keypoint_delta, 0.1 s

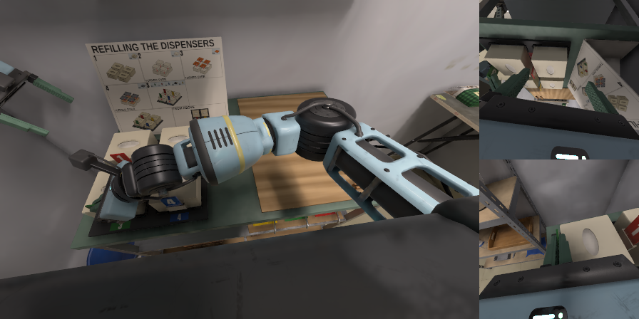R -315 352 121, -83 55 -12, -15 -1 99, 3. L -490 277 343, 57 82 8, 1 -10 99, 110. Base. Head -8 55. Camera 1303, 0 82 57, 100 0 0

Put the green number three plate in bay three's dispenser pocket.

R498505500501502505503502496 L500500500 B500500500
